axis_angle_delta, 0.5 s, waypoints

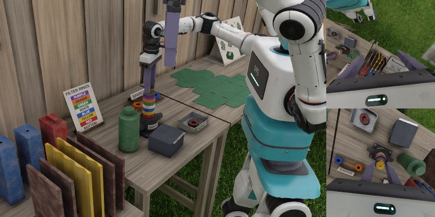R 500 -293 213, 0 0 -100, 37 93 0, 41. L 448 240 573, 0 0 -100, 0 100 0, 128. Base. Camera 477 962 822, -3 -87 -49, -100 0 6

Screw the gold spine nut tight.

right position: 0.0 0.0 0.0; rotation: 0.00 0.00 1.00 36.9; gripper: 0.1
left position: 0.0 0.0 0.0
